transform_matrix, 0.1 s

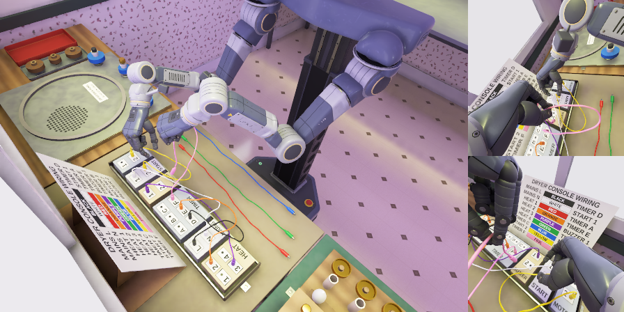R 602 -159 157, -8 42 -90, 96 26 4, 13, tips 15 27 124, 15 67 126, 6 44 74, -10 40 66, -22 39 60. L 553 -85 241, -10 -10 -99, -70 72 0, 0, tips 14 -43 124, 17 -52 125, 6 -45 63, -10 -43 56, -22 -42 50. Base. Camera 883 437 920, -47 -41 -78, -71 70 7
right matrix: -0.255 0.964 -0.080 0.602 0.867 0.264 0.422 -0.159 0.427 0.038 -0.903 0.157; gripper: 0.013; thumb: 0.015 0.027 0.124; index: 0.015 0.067 0.126; middle: 0.006 0.044 0.074; ring: -0.010 0.040 0.066; little: -0.022 0.039 0.060
left matrix: -0.711 -0.696 -0.100 0.553 -0.690 0.718 -0.095 -0.085 0.138 0.001 -0.990 0.241; gripper: 0.000; thumb: 0.014 -0.043 0.124; index: 0.017 -0.052 0.125; middle: 0.006 -0.045 0.063; ring: -0.010 -0.043 0.056; little: -0.022 -0.042 0.050
base: 0.000 0.000 0.000

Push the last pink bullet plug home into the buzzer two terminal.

right matrix: -0.396 0.909 -0.127 0.612 0.823 0.413 0.390 -0.138 0.407 0.050 -0.912 0.158; middle: 0.006 0.043 0.074; ring: -0.010 0.040 0.065; little: -0.021 0.039 0.060
left matrix: -0.711 -0.696 -0.100 0.552 -0.690 0.718 -0.095 -0.085 0.138 0.001 -0.990 0.241; thumb: 0.016 -0.055 0.120; index: 0.018 -0.040 0.121; middle: 0.006 -0.044 0.063; little: -0.021 -0.042 0.051
base: 0.000 0.000 0.001
